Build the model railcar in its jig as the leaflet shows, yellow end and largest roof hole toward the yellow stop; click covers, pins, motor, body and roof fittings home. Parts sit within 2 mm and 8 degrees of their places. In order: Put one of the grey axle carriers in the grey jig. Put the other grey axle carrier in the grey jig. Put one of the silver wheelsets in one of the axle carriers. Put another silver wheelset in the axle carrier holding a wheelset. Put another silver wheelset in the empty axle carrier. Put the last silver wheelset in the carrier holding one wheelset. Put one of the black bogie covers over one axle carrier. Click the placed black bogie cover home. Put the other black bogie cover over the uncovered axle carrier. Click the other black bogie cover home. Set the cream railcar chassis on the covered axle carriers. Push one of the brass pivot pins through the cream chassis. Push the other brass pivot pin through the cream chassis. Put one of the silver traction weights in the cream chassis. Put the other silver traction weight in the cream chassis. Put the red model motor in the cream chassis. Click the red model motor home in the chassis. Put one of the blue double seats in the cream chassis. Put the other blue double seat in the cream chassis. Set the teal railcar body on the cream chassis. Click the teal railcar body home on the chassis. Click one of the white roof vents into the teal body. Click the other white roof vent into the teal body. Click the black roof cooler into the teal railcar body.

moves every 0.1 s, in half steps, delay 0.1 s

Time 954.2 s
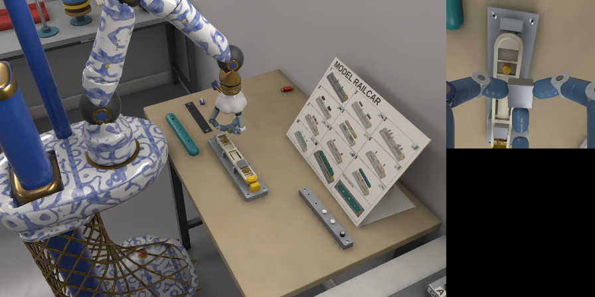C542 R495715503498600501600502500024t500478634i519511634m485509631e439595494

R495532482498506501500
R499516494
hold
R500500500
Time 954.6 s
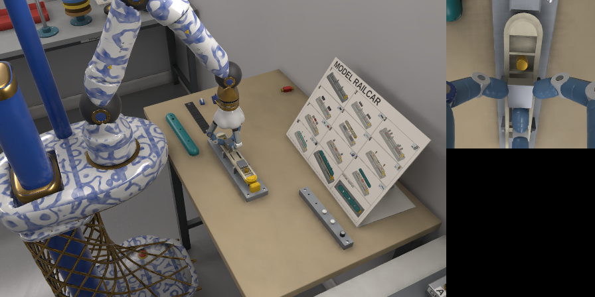C542 R493722498498600500600502494024t500478634i519511634m485509631e444597493

hold
hold
R501502502501502506500
R501506502501502511500
R502510499502502508500
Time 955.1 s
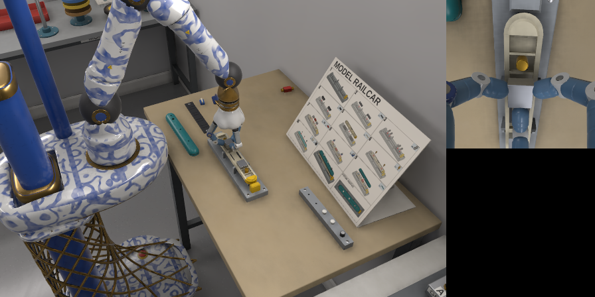C542 R493723498496600501600504494024t500478634i519511634m485509631e444597493

R499508498
R500506500
R500506500
R500504500
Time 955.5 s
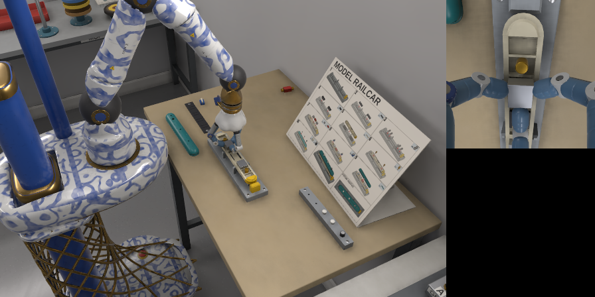C542 R493725498493600502599507493024t500478634i519511634m485509631e447599493

R500502500
hold
R500502500
hold
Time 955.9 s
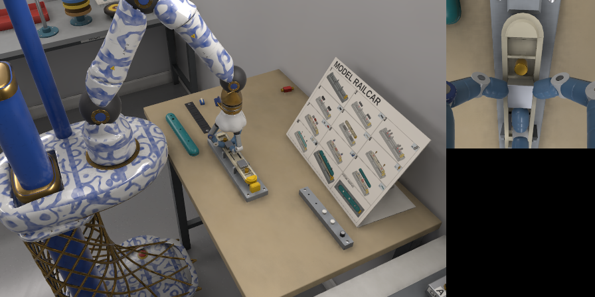C542 R493725498493600502599507493024t500478634i519511633m485509631e448599493

hold
Rt500502499i498497499
Rt500501500i500500501m500501500
Rt500499500i501501500m499501500
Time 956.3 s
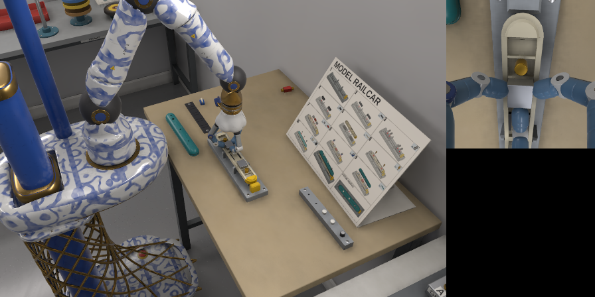C542 R493725498493600502599507493025t500478634i519511633m485508631e448599493

Rt500498500i502501500m498501500
Rt500497500i503501500m497501500
Rt500497499i504502500m497501500
Rt500496499i506503500m495503500
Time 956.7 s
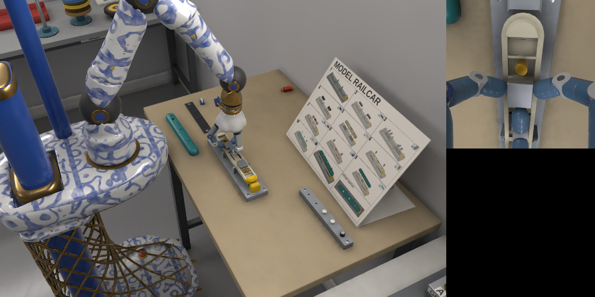C542 R493725498493600502599507493029t500476634i520511633m482510631e448599493

Rm495503501
Rt500499499i504502500m496503501
hold
hold
